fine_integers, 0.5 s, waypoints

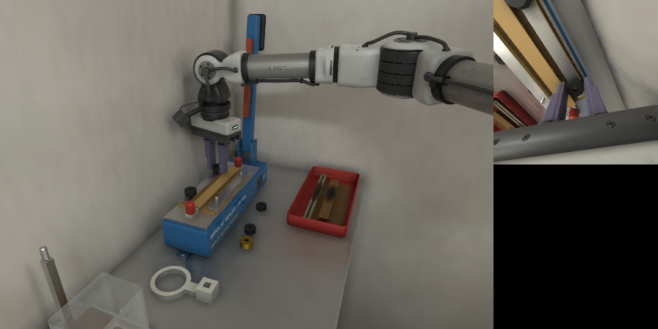R 882 -37 96, 0 0 -100, 99 12 0, 26. Base. Camera 345 406 428, 64 -64 -43, -71 -71 0
88250,-3671,9553,20851,23450,-19,2620,0,0,0

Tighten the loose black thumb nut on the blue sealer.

88308,-3667,9550,7225,30525,18,3433,5,4,4
